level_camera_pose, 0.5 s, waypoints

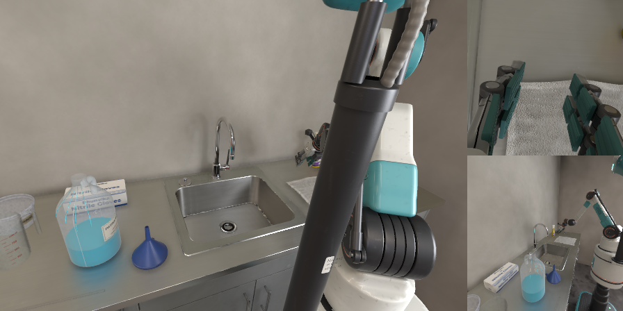R 386 538 1066, -11 82 56, 98 0 19, 53. Camera 684, 3 44 90, 100 -7 0
R597634516489582556598500519053

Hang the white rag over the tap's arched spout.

R590654517487582556597500522053
